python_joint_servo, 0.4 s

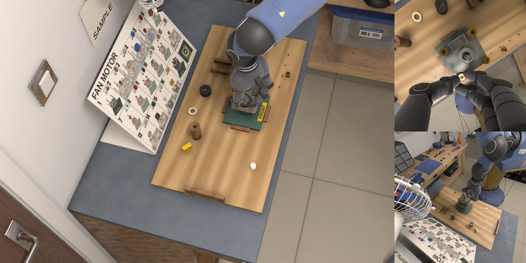R joints -10 132 -9 110 -64 33 -78, 529 -683 160, -13 -3 -99, -96 -23 14, 0, tips 0 -11 175, 15 15 178, -15 0 173. Torso joints 572. Base. Camera 862 11 1330, -11 -49 -87, -92 37 -10
arm.servo_j([-0.168, 2.296, -0.159, 1.919, -1.122, 0.573, -1.358])
arm.gripper.move(0.000)
arm.move_thumb(0.000, -0.011, 0.175)
arm.move_index(0.015, 0.015, 0.178)
arm.move_middle(-0.015, 0.000, 0.173)
torso.move(0.572)
base.move(0.000, 0.000, 0.000)

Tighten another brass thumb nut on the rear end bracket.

arm.servo_j([-0.169, 2.266, -0.141, 1.894, -1.155, 0.594, -1.151])
arm.move_thumb(0.000, -0.001, 0.171)
arm.move_index(0.015, 0.006, 0.174)
arm.move_middle(-0.015, -0.003, 0.172)
